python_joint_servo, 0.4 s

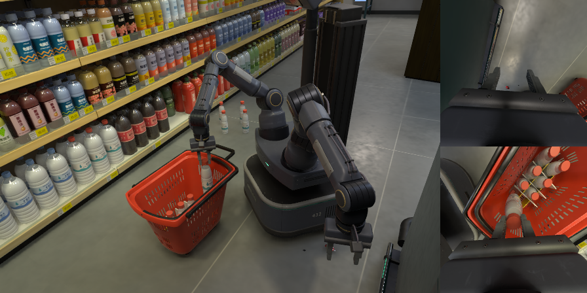R joints -11 50 25 92 -43 60 -26, 461 -1 421, 0 0 -100, 99 -11 0, 30. L joints 36 29 -54 75 22 67 -27, 207 682 481, -1 0 -100, 86 -50 -1, 58. Torso joints 32. Base. Camera 617 1138 1198, -17 -84 -52, -97 25 -8
right.servo_j([-0.189, 0.877, 0.431, 1.611, -0.759, 1.040, -0.448])
right.gripper.move(0.030)
left.servo_j([0.627, 0.510, -0.943, 1.308, 0.386, 1.168, -0.476])
left.gripper.move(0.058)
torso.move(0.032)
base.move(0.000, 0.000, 0.000)

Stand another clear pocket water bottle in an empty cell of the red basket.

right.servo_j([-0.186, 1.048, 0.329, 1.625, -0.868, 0.849, -0.380])
right.gripper.move(0.024)
left.servo_j([0.628, 0.511, -0.943, 1.309, 0.386, 1.166, -0.476])
base.move(0.000, 0.000, 0.001)
